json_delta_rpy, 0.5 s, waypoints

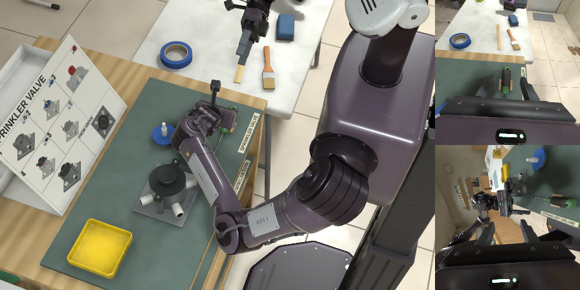R 412 -303 256, -1 93 -38, 0 -38 -93, 56. L 423 -202 132, -1 -76 -65, -100 1 0, 56. Base. Camera 91 801 1434, 19 -55 -81, -94 -35 1

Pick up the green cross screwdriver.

{"right": {"position": {"x": 1.6, "y": -1.2, "z": -24.0}, "rotation": {"roll": 0.0, "pitch": -0.1, "yaw": 0.0}}, "left": {"position": {"x": 0.1, "y": -0.7, "z": -24.9}, "rotation": {"roll": -0.3, "pitch": 0.0, "yaw": -0.1}}, "base": {"forward": 0.1, "left": 0.0, "turn_left": 0.0}}
